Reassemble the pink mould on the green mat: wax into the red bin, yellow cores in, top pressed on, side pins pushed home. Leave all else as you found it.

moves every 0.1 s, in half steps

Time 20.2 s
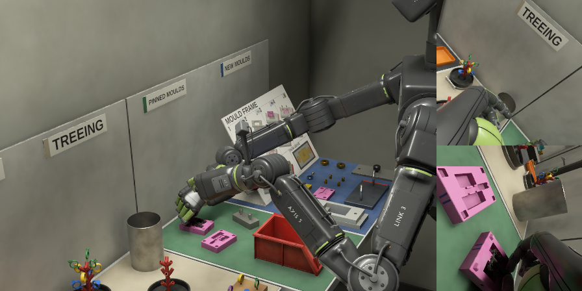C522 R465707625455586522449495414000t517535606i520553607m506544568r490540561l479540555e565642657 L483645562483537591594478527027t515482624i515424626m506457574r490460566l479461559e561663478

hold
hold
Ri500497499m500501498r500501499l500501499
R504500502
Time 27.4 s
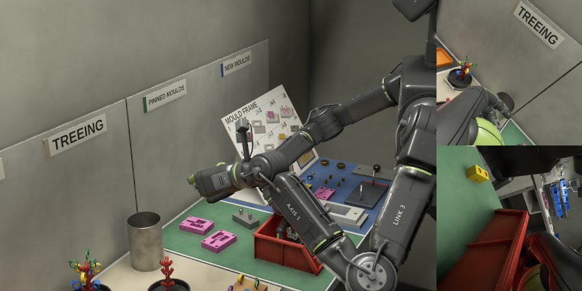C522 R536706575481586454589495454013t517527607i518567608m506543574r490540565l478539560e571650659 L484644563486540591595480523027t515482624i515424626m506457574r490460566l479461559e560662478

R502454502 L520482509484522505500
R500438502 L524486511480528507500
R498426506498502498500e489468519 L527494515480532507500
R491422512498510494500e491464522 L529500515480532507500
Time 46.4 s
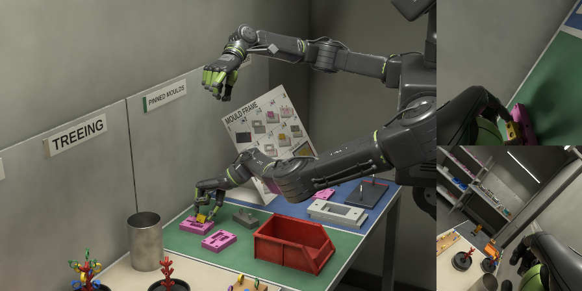C522 R493616618476590464461457418013t517528606i518567608m506543574r490540566l478539560e576605685 L478704624466589468585514449011t515472624i515436625m507455563r490458556l478458551e536645554

L496500498487500479500
L496500502489500480500
L502498502
L504496500500500498500
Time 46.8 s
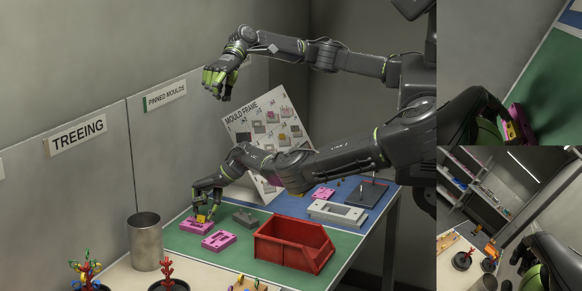C522 R493616618476590464461457418013t517528606i518567608m506543574r490540566l478539560e576605685 L478704625476590463585502448011t515472624i515436625m507455563r490458556l478458551e537642559

L502496498506500496500
L500496496516500489500e485496479
L498498492527500485500e472494457
L496498490533500483500e470496447
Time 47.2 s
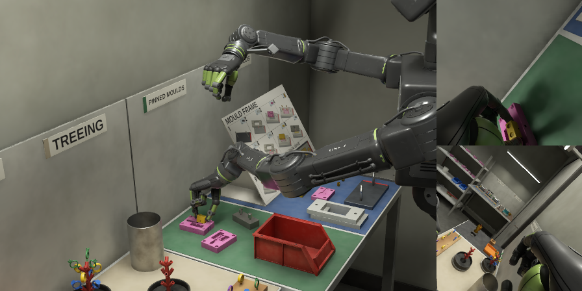C522 R493616618476590464461457418013t517528606i518567608m506543574r490540566l478539560e576605685 L477704624483596476586502448011t515472624i515436625m507455563r490458556l478458551e534641554

L497498488531500481500e478502451
L500500490521500487500
L500502494510500494500
R504498498 L502504498
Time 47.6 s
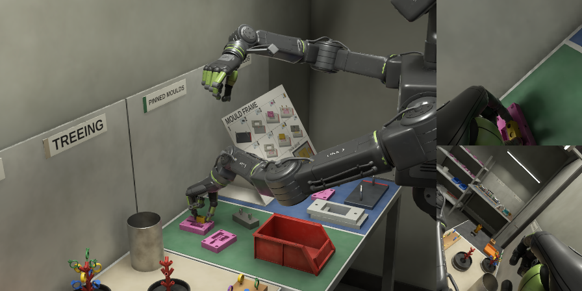C522 R493616618476590464461457418013t517528606i518567608m506543574r490540566l478539560e576605685 L477705624491599488586502449011t515472624i515436625m507455563r490458556l478458551e531642546

L502504498
hold
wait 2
L502502496
L502498496
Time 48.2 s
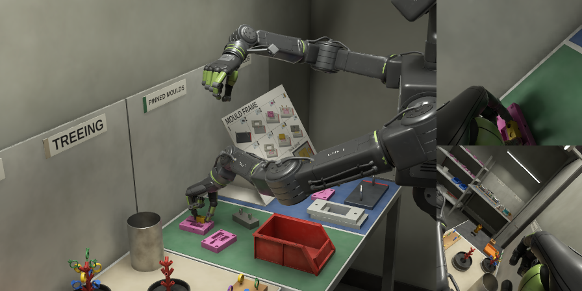C522 R493616618476590464461457418013t517528606i518567608m506543574r490540566l478539560e576605685 L477705624492599488586501449011t515472624i515436625m507455563r490458556l478458551e531642546

L502492496
L502486496498500504500
L504482498494500510500
L506484500491500516500
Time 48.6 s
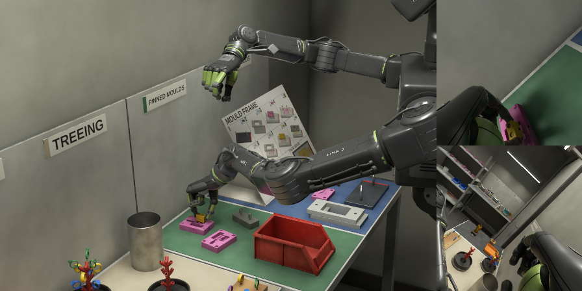C522 R493616618476590464461457418013t517528606i518567608m506543574r490540566l478539560e576605685 L477702624487598485586504449011t516472624i515436625m507455563r490458556l478458551e530642546

L506486502485498521500
L506488502483498525500
L506488502483498525500
L506490502485498523500
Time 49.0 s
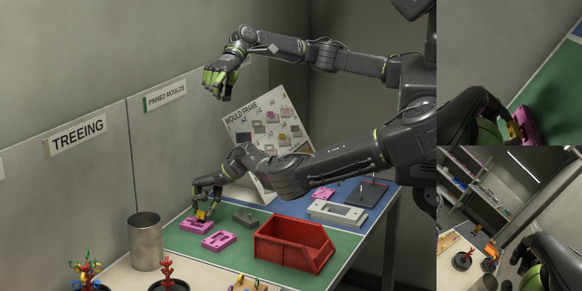C522 R493616618476590464461457418013t517528606i518567608m506543574r490540566l478539560e576605685 L477701624473593475585511449011t516472624i515436625m507455563r490458556l478458551e532641550

L504490500489498517500
L502494498492500510500
hold
L502498498
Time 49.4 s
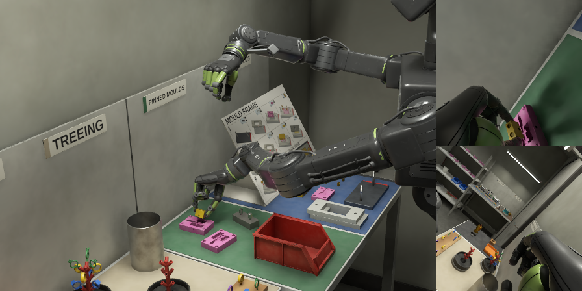C522 R493616618476590464461457418013t517528606i518567608m506543574r490540566l478539560e576605685 L477700624465588469584515448011t516472624i515436625m507455563r490458556l478458551e533641553

hold
hold
L502502498
L504508500502502500500
L504510500
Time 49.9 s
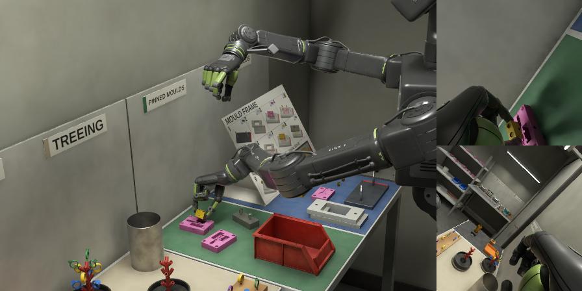C522 R493616618476590464461457418013t517528606i518567608m506543574r490540566l478539560e576605685 L478701625465589470584515448011t516472624i515436625m507455563r490458556l478458551e534642553

L502508498
L502506498
L502506496
L502506496
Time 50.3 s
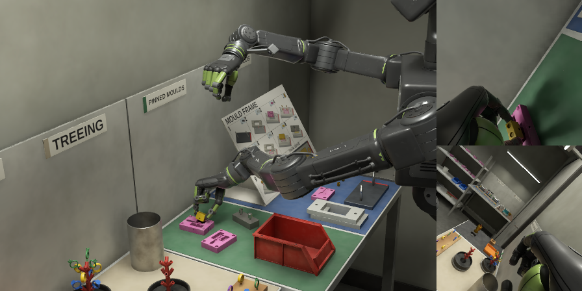C522 R493616618476590464461457418013t517528606i518567608m506543574r490540566l478539560e576605685 L478703625465589470584516448011t516472624i515436625m507455563r490458556l478458551e534643553

L502504496
L504500498
L506498496498500500500
L502500498492500490500
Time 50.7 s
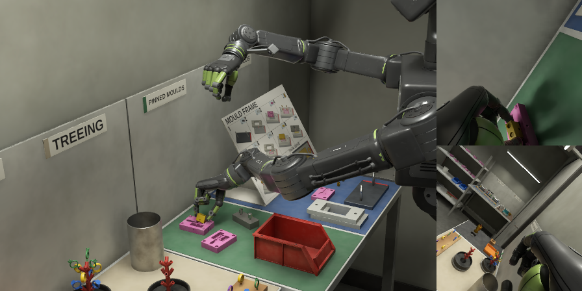C522 R493616618476590464461457418013t517528606i518567608m506543574r490540566l478539560e576605685 L478704624465589469584515448011t516472624i515436625m507455563r490458556l478458551e535643553

L496500500487500481500
L496498500491500482500
L502498500496500490500
L504498500500500496500
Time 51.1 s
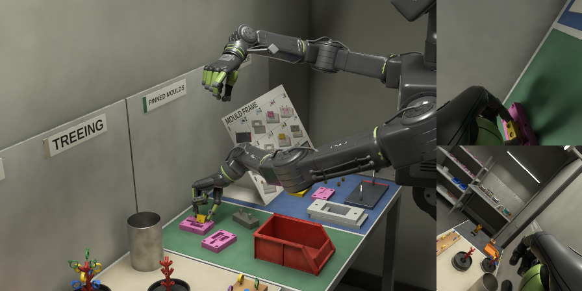C522 R493616618476590464461457418013t517528606i518567608m506543574r490540566l478539560e576605685 L478704625474590464585503447011t516472624i515436625m507455563r490458556l478458551e536641558

L502498500506500496500
L500498496516500491500
L498498492527500485500e476500457
L497498488531500481500e472498447
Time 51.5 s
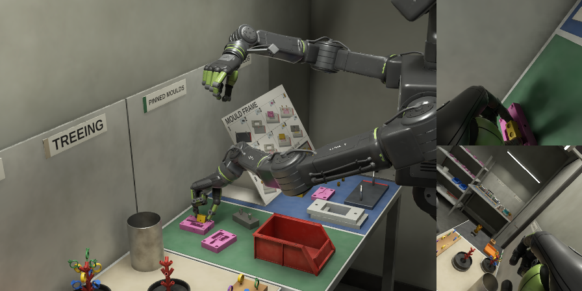C522 R493616618476590464461457418013t517528606i518567608m506543574r490540566l478539560e576605685 L478704625479593471585502447011t515472624i515436625m507455563r490458556l478458551e533641554

L495498488531502481500e478502451
L498500492521500487500
L500502494510500494500
hold
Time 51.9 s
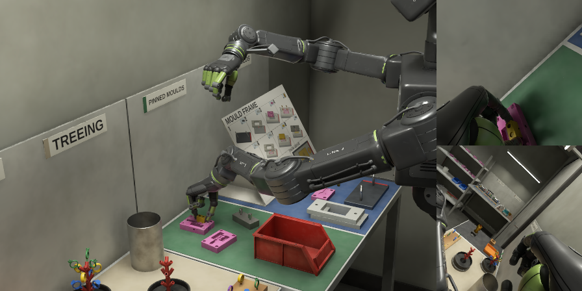C522 R493616618476590464461457418013t517528606i518567608m506543574r490540566l478539560e576605685 L477705624490599488585502448011t515472624i515436625m507455563r490458556l478458551e530641546

L502504496
hold
L502504496
hold
hold
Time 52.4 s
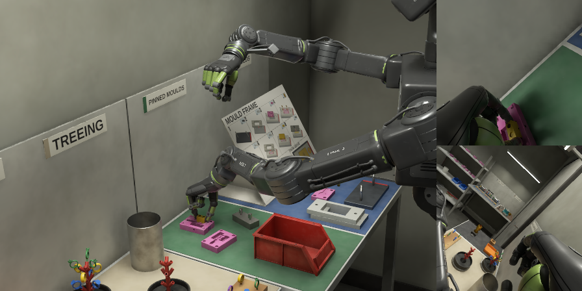C522 R493616618476590464461457418013t517528606i518567608m506543574r490540566l478539560e576605685 L477705624491599489585502447011t515472624i515436625m507455563r490458556l478458551e530641546

L502502496
L502498496
L502494496500500502500
L502488498498500504500
L504482498494498510500
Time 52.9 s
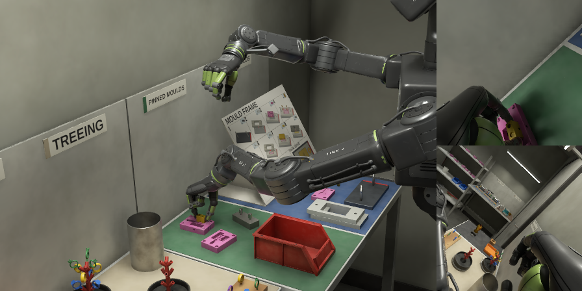C522 R493616618476590464461457418013t517528606i518567608m506543574r490540566l478539560e576605685 L477704624489599488585503447011t516472624i515436625m507455563r490458556l478458551e530641546

L506480500491498514500
L506484502487498521500
L506488502483498525500
L506488502483498525500
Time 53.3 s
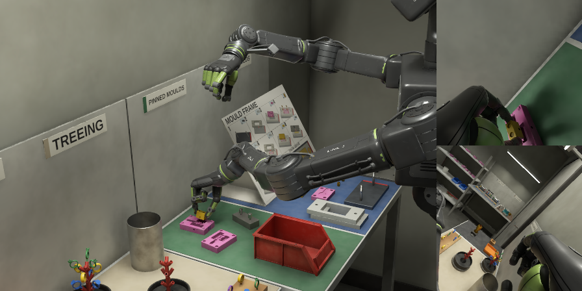C522 R493616618476590464461457418013t517528606i518567608m506543574r490540566l478539560e576605685 L478701624474594477585511448011t516472624i515436625m507455563r490458556l478458551e531640549

L504490502485498523500
L504492500489500517500
L504494498492500510500
hold
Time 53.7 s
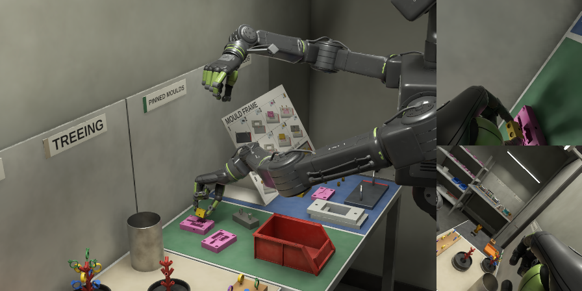C522 R493616618476590464461457418013t517528606i518567608m506543574r490540566l478539560e576605685 L478699625465589471584516447011t516472624i515436625m507455563r490458556l478458551e533640552

L502498496498500502500
hold
L502498498
hold
L502502498
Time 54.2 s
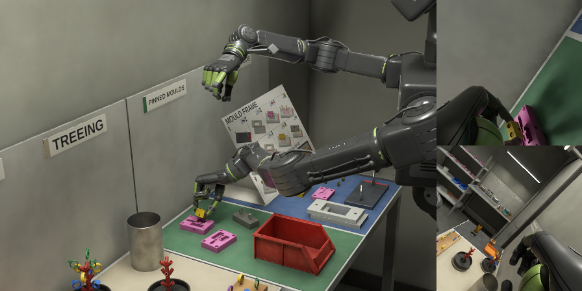C522 R493616618476590464461457418013t517528606i518567608m506543574r490540566l478539560e576605685 L478700625464588470583516447011t516472624i515436625m507455563r490458556l478458551e533640553

L502508498500502500500
L502512498
L502510498
L504506498
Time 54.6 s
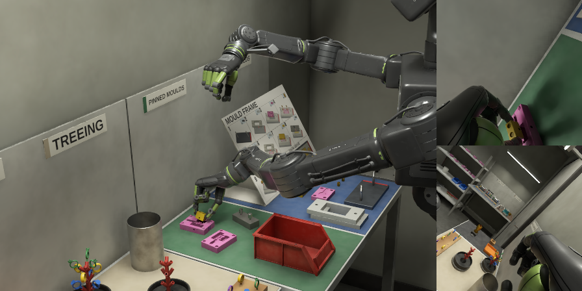C522 R493616618476590464461457418013t517528606i518567608m506543574r490540566l478539560e576605685 L478702625464588470583516446011t516472624i515436625m507455563r490458556l478458551e534641553

L502504498
L502504496
L502504496
L504502496
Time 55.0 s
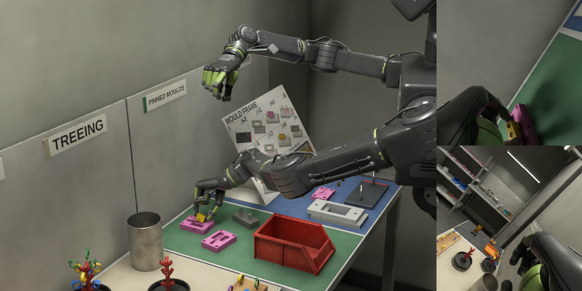C522 R493616618476590464461457418013t517528606i518567608m506543574r490540566l478539560e576605685 L478704625464588470583516447011t516472624i515436625m507455563r490458556l478458551e534642553

L506500496500500498500
L502500496493500488500
L498500498487500481500
L498500500489500482500
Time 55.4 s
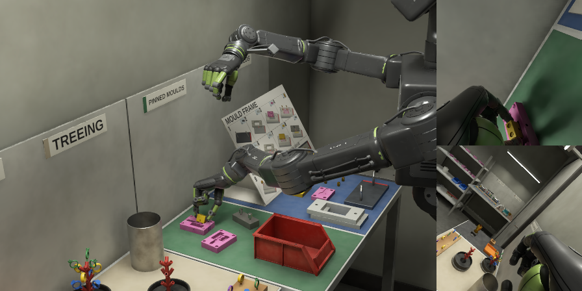C522 R493616618476590464461457418013t517528606i518567608m506543574r490540566l478539560e576605685 L478704625472589465584505446011t515472624i515436625m507455563r490458556l478458551e535641556

L502500502
L502498502500500496500
L504498500506500496500
L500496496516500491500e485498477
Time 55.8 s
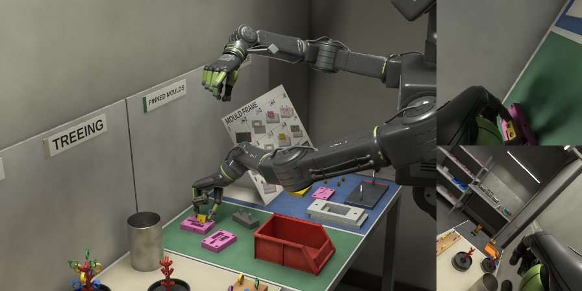C522 R493616618476590464461457418013t517528606i518567608m506543574r490540566l478539560e576605685 L478704625476591466584502446011t515472624i515436625m507455563r490458556l478458551e535640558

L496498490525500485500
L495498488531500481500
L495500486531500481500
L497504488521500487500
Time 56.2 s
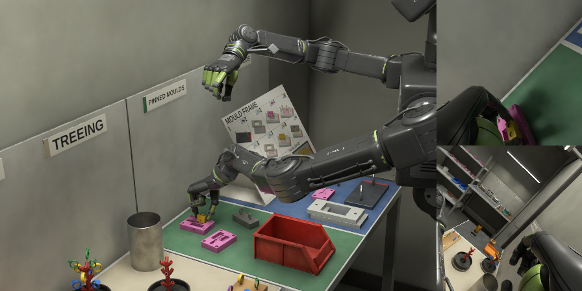C522 R493616618476590464461457418013t517528606i518567608m506543574r490540566l478539560e576605685 L477704624488598486584503446011t515472624i515436625m507455563r490458556l478458551e531641548

L500506492510500494500
L502508496504500498500
L502510496
hold
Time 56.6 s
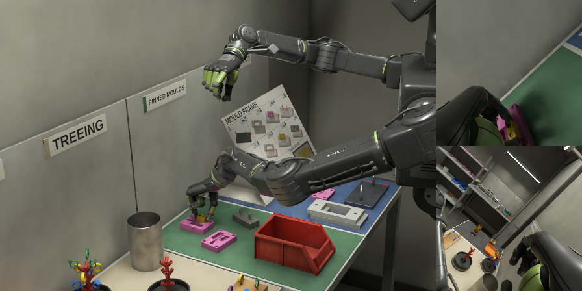C522 R493616618476590464461457418013t517528606i518567608m506543574r490540566l478539560e576605685 L477705624490599489584503447011t514471624i515435625m507455563r489458556l478458551e530642545

hold
hold
hold
L502502496
L502500496
